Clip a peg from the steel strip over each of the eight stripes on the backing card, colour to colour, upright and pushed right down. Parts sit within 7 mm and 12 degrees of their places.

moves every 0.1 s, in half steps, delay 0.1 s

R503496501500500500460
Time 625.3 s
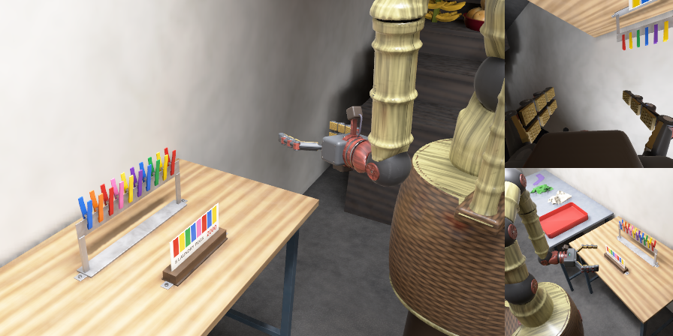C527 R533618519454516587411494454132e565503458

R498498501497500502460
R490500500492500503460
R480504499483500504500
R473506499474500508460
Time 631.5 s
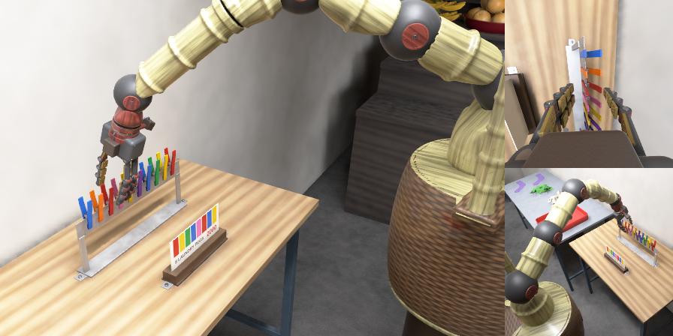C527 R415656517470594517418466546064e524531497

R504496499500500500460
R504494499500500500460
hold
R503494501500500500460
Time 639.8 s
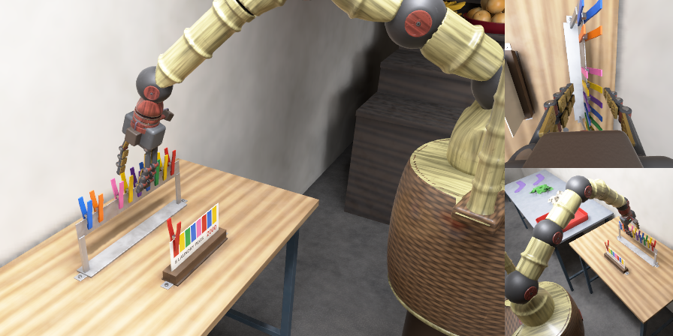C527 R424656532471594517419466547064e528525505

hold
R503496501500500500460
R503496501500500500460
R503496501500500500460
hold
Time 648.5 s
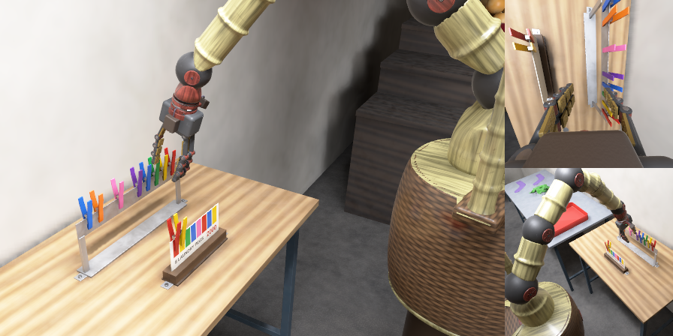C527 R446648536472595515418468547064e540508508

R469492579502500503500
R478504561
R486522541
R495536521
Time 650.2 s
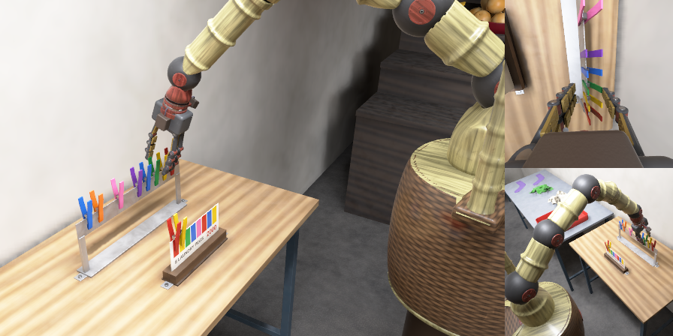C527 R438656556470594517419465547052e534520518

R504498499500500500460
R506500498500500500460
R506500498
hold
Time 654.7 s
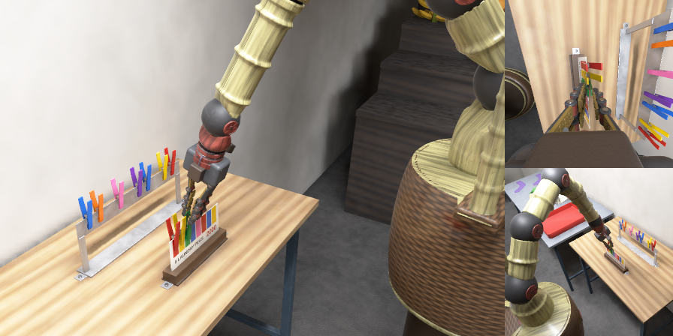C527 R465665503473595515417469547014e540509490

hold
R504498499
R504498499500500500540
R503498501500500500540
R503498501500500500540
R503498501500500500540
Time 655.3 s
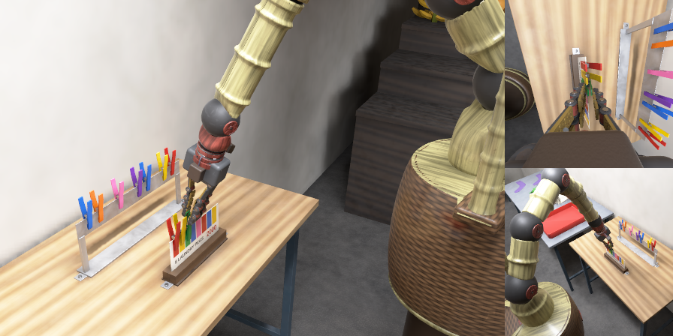C527 R465665503473595515417469547014e540509490

R504496499500500500540
R501496502501500502534
hold
hold
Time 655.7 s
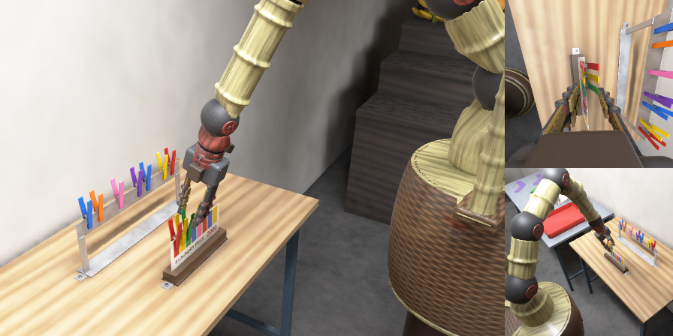C527 R465665503474595515417470547042e540509490

hold
hold
R503492501
R504478499499500498500
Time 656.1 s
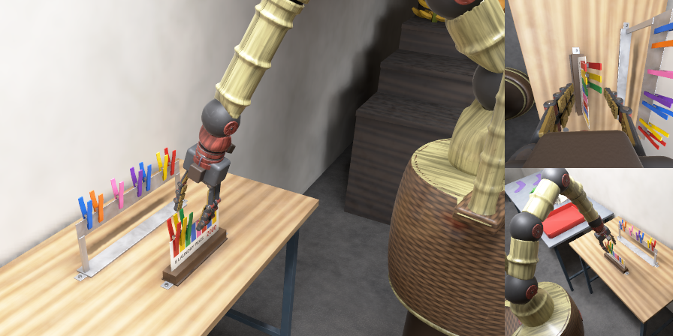C527 R465665503473595516417469547064e540509490

R503460501
R496442501
R480438499
R453450495501500502500
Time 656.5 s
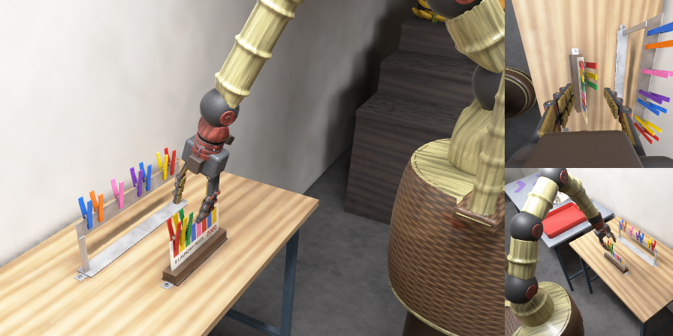C527 R464658504474595515417470547064e543504491

R429470495501500502500
R405480495
R393484495499500503500
R393484495501500504500
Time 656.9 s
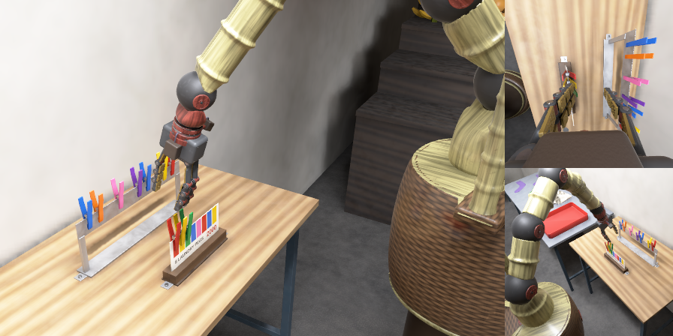C527 R450651503473595516417469547064e539506490

R395484494
R395482494502500503500
R397484495502500503500
R403488496502500506500
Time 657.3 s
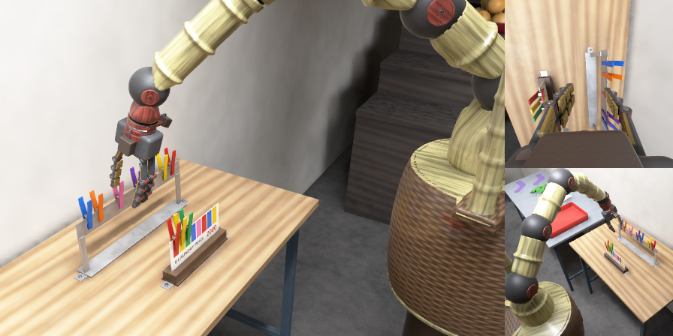C527 R426648502473595516418468547064e530518489

R418498497
R446516498
R471532500
R493538500
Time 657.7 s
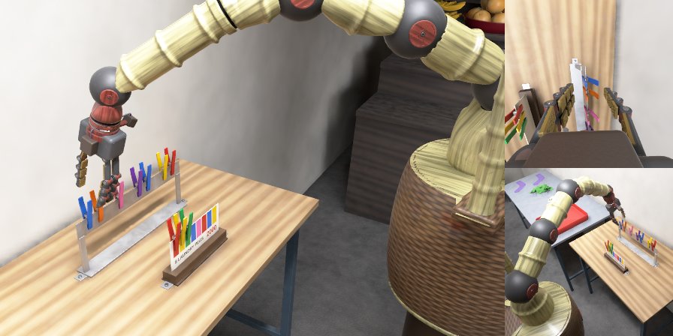C527 R408649501472594517418467547064e523534488

R502530499
R504514499
hold
hold
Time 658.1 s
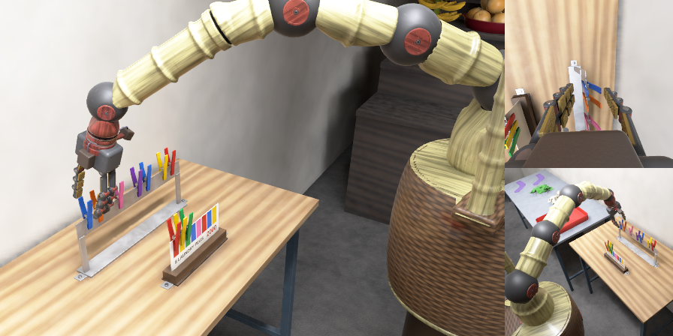C527 R406656501471594517418466547064e521540488

hold
hold
R507498503500500500460
R507498503500500500460
R507496503501500502460
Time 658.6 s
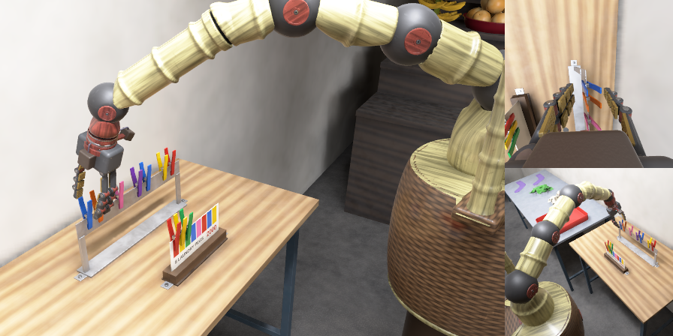C527 R406657501471594517418466547064e521540488

hold
R504494499500500500460
R504496499500500500460
R504500499500500500460
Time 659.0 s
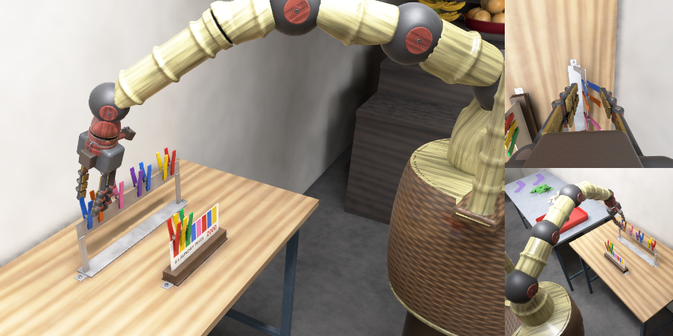C527 R406656501470594517419465547042e521539488

R506500498500500500462
hold
hold
hold
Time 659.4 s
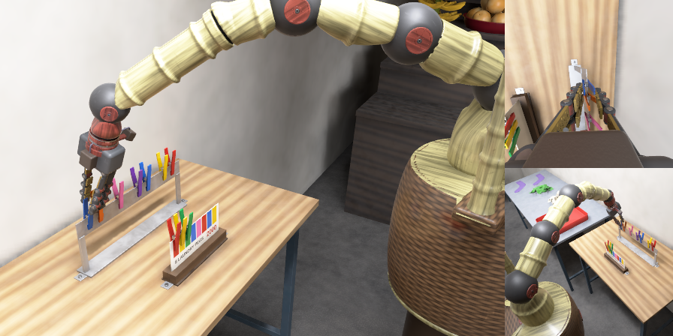C527 R407657501470594517419466547021e521539488

hold
hold
R506492501
R509480499
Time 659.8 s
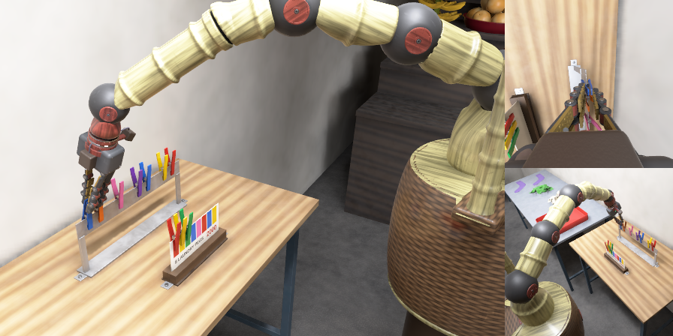C527 R407657501470594517419466547014e521539488

R511464498
R515444494
R522434490
R534444482
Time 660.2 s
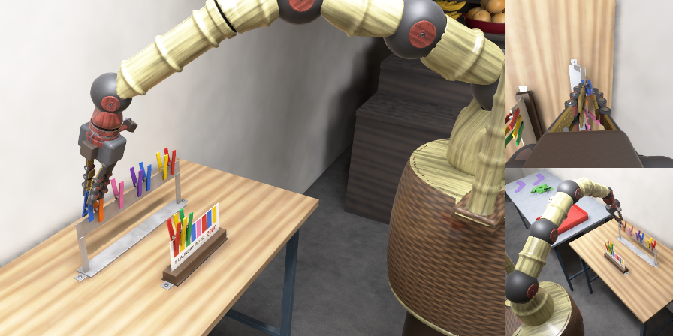C527 R408649500470594517419465547014e523533488

R549464476499500498500
R566484480
R579492492499500496500
R588498515
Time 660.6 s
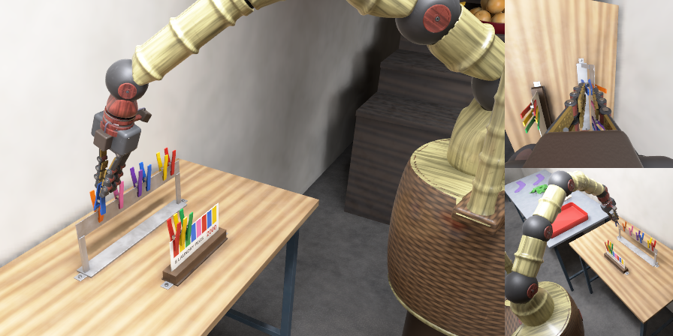C527 R419643496470594517419465547014e529521486

R592502536
R594504550
R594504552498500497500
R592502551
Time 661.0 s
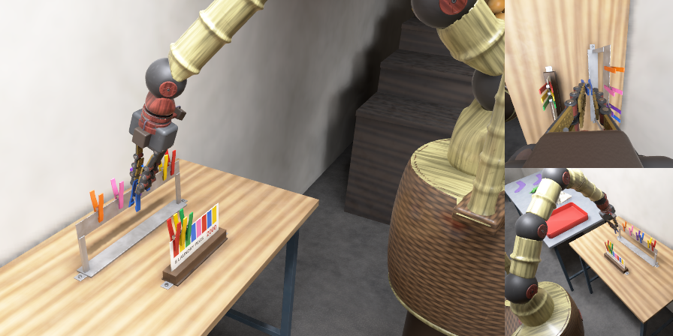C527 R438644504471594516418467547014e537509489

R591504549
R587510535501500497500
R580518518
R573530494501500497500
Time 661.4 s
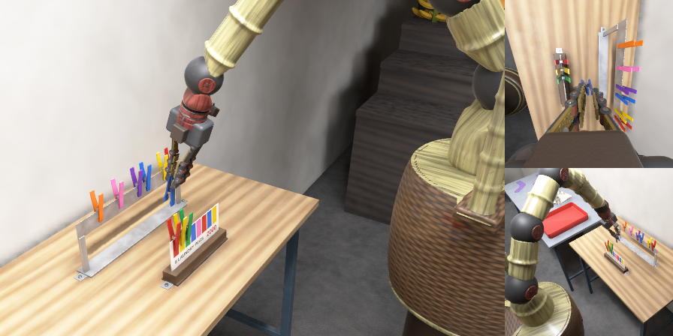C527 R457646512472595515418468547014e545501495

R565534478
R551530475499500498500
R535520481
R519508492499500498500
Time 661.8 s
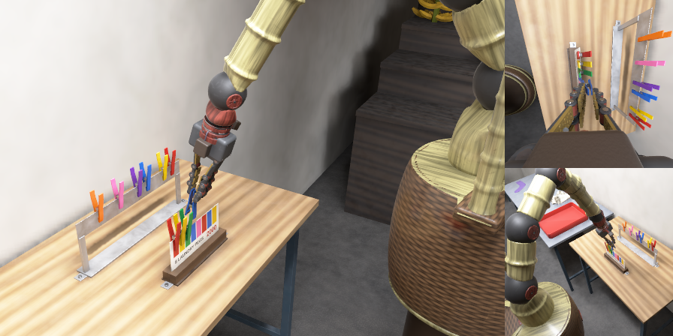C527 R469653509473595515417469547014e548500494

hold
hold
R504498499
hold
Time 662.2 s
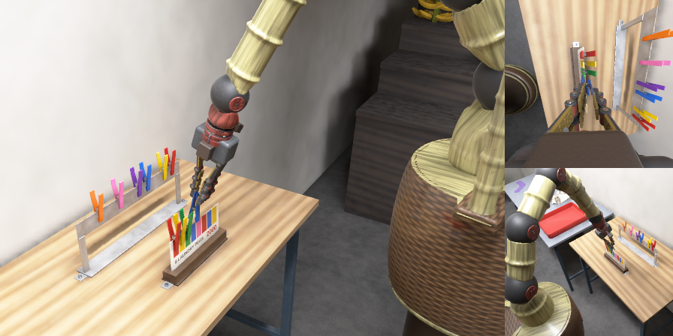C527 R470654508474595515417470547014e548500493

hold
hold
R501510502
R499526503e472528502
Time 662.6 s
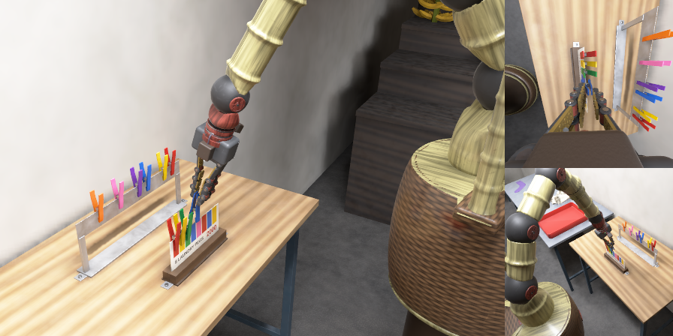C527 R470654508474595515417470547014e548500493

R497542502e465540502
R495546503501500502500e467542501
R499538503
R501520502
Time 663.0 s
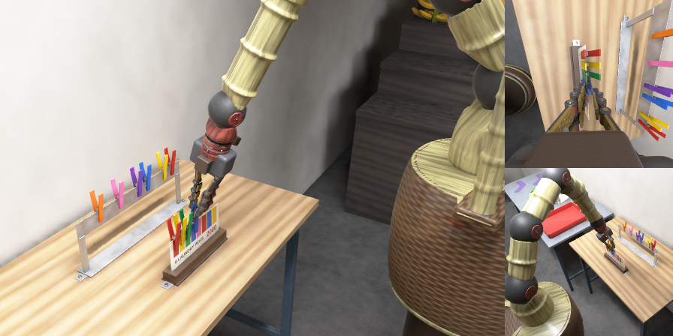C527 R469664509474595515417470547014e542506494

R502504499
hold
R504502499
hold
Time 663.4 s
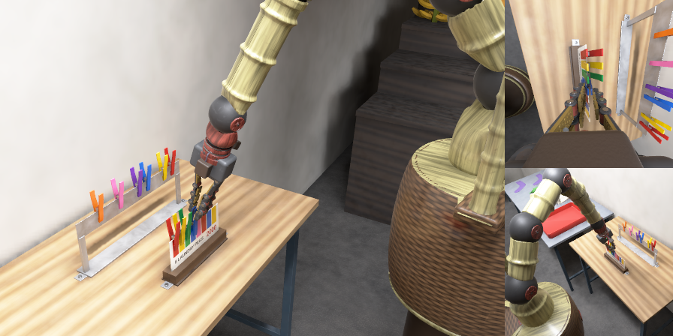C527 R469665509473595515417469547014e541509494

hold
R503498501500500500500
hold
R504498499
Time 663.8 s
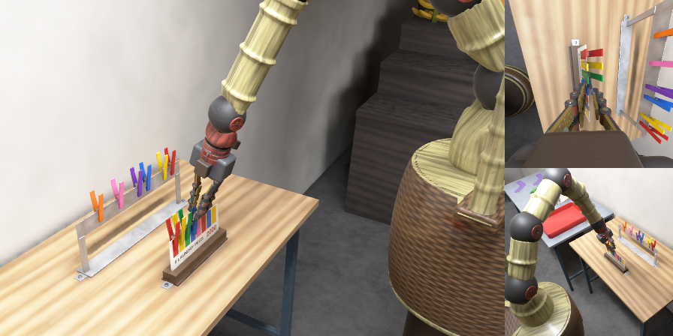C527 R468665509473595515417469547014e541508494

hold
hold
hold
R504496499500500500540
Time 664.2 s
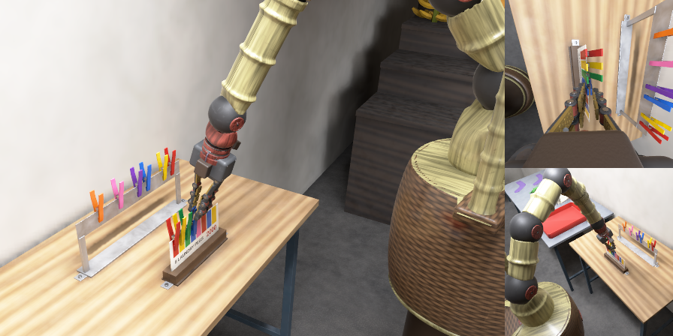C527 R468665509473595515417469547014e541508494

R503496501500500500540
R503496501500500500540
R504496499500500500540
R504498499501500502540
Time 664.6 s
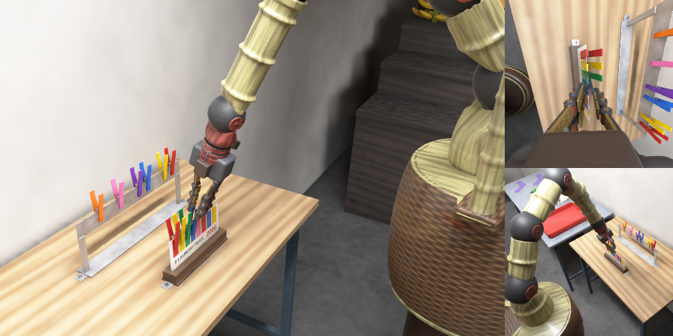C527 R469665509474595515417470547024e541508494

R500496500501500502534
hold
hold
hold
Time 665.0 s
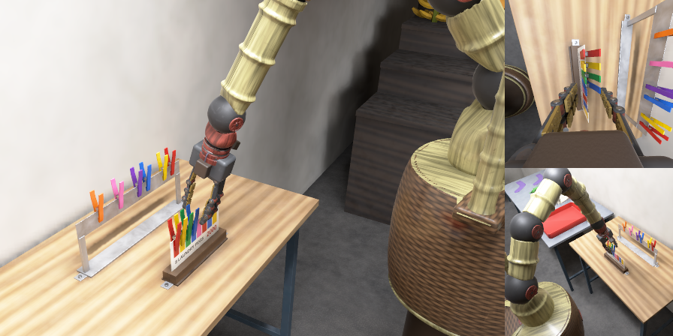C527 R468665509474595515417470547053e541508494

hold
R503494501
R503484501
R504470499
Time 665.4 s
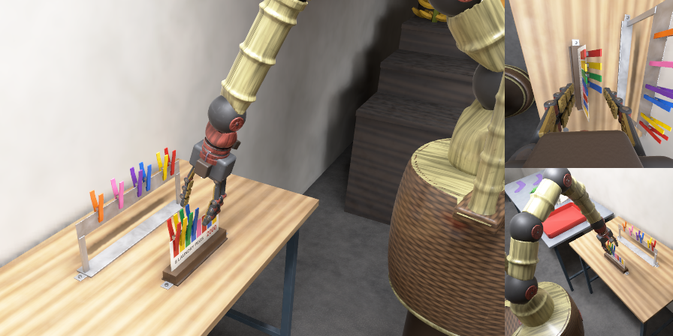C527 R468665509474595515417470547063e541508494

R501450502
R492436503
R472444509
R452460515
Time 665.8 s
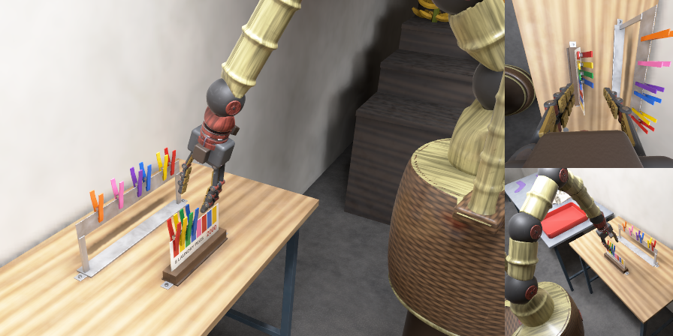C527 R467654509473595515417469547063e545502494

R429476524501500502500
R411482529
R406484532
R406482532501502504500
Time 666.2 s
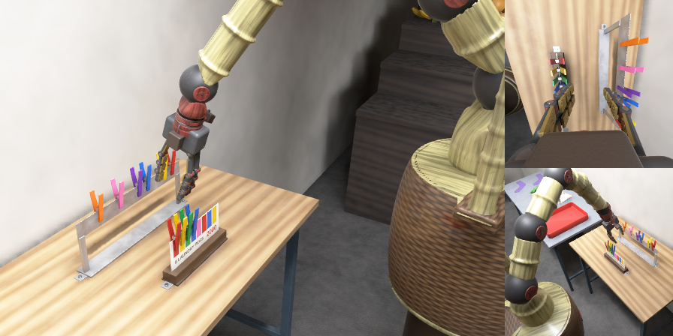C527 R450650514473595516417469547063e541505496

R408482531
R409482530502500506500
R417486527
R431496523502500503500
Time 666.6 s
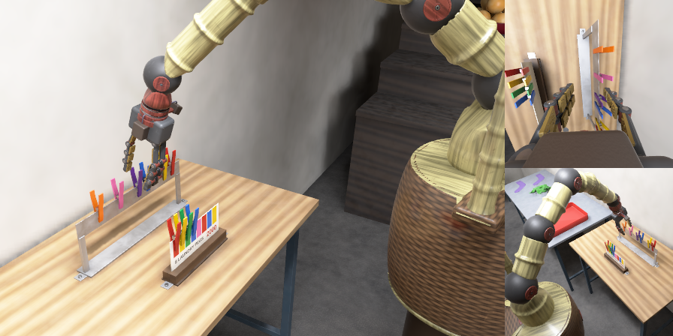C527 R430647521471594516418467547063e534514499

R452516515
R473532511
R492538506
R501530502
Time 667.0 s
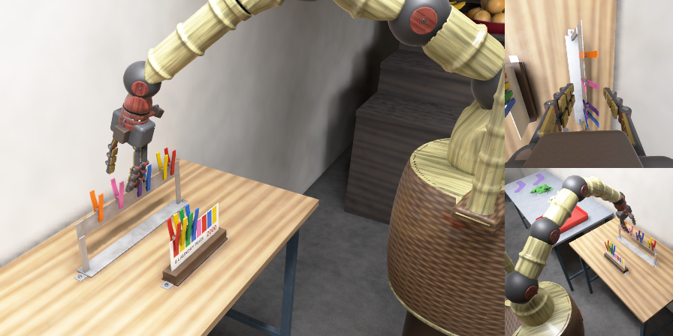C527 R420653524471594517418467547063e527525500

R504516499
hold
hold
hold
hold
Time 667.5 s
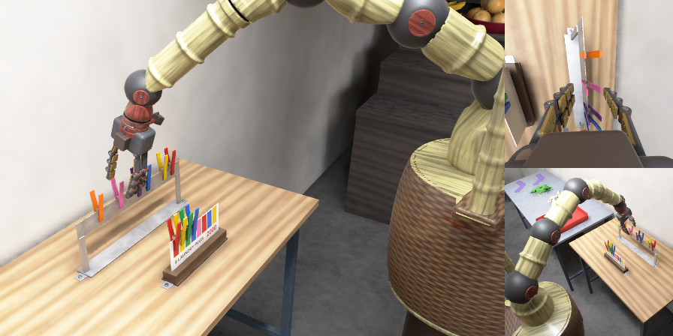C527 R420656524471594517419466547063e526528501

R504496499501500502460
R504496499501500502460
R504496499500500500460
hold
hold
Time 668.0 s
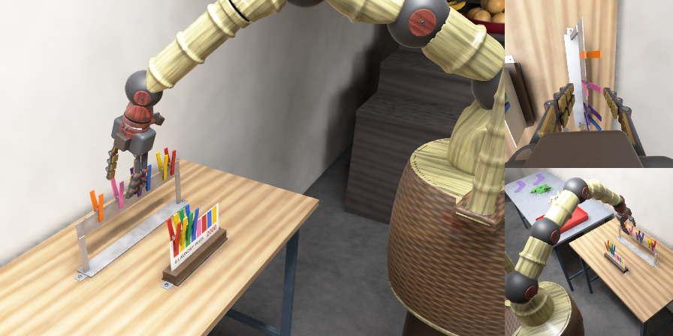C527 R420656524470594518419465547063e526528501

R504496502500500500460
R503496501500500500460
R504496499500500500460
R506498498500500500460
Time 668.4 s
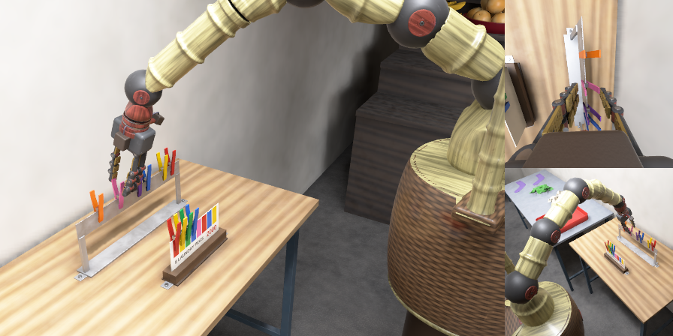C527 R419656525470594517419466547041e526528501

hold
hold
hold
hold
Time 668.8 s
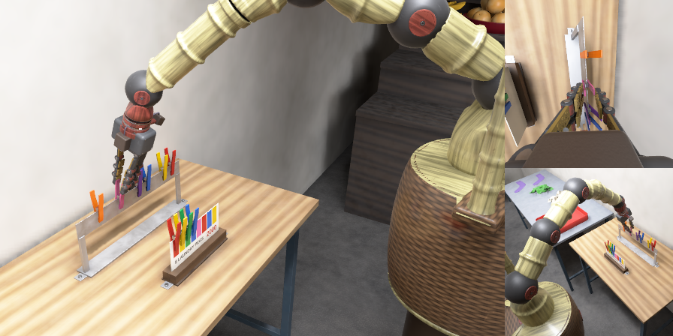C527 R420656524471594517419466547020e526528501

hold
R506488498
R508472497
R514450495
